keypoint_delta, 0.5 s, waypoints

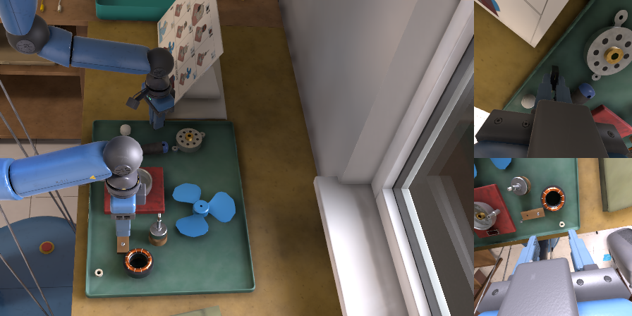R -94 1197 780, -1 100 0, 10 0 -99, 50. L -51 1351 1211, 0 100 0, 58 0 -82, 10. Base. Camera 1399, 10 77 63, 99 -13 0

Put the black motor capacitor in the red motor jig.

R499500500501500500501500500 L456460419514498506515500477 B500500500
